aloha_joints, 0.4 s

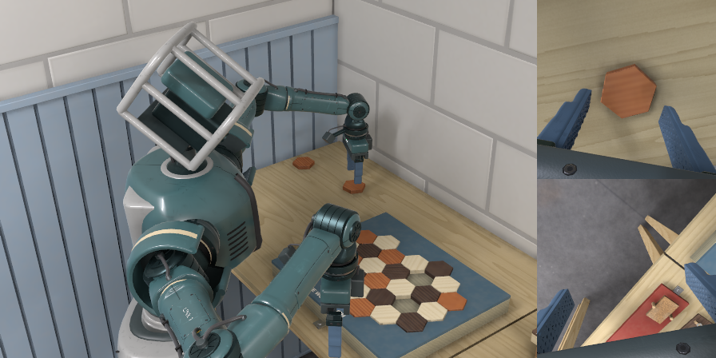R joints 116 66 -90 126 -67 102 -117, 331 -252 264, 0 0 -100, 0 100 0, 110. L joints 90 90 -104 74 93 -77 0, 342 641 54, -1 1 -100, -27 96 1, 68. Torso joints 420. Base. Camera 373 -1259 1153, -13 85 -51, 99 12 -4
[1.564, 1.572, -1.806, 1.299, 1.627, -1.346, -0.001, 0.62, 2.028, 1.144, -1.573, 2.198, -1.168, 1.788, -2.043, 1.00, 0.420, 0.000, 0.000, 0.000]

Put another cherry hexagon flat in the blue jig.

[1.545, 1.563, -1.819, 1.286, 1.638, -1.316, -0.009, 0.62, 2.028, 1.144, -1.573, 2.198, -1.168, 1.788, -2.043, 1.00, 0.420, 0.000, 0.000, 0.000]
